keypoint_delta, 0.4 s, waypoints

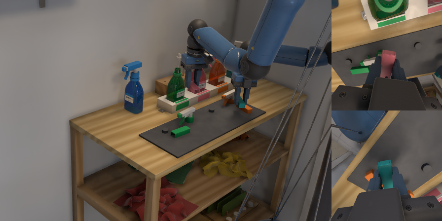R 363 755 1634, -1 100 0, -99 -1 -13, 25. L 153 679 1599, 0 100 0, 94 0 35, 25. Base. Camera 828, 3 45 89, 100 -7 0

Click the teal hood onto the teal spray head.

R505433598489500477516501521 L522440595481500511516500493 B500500500
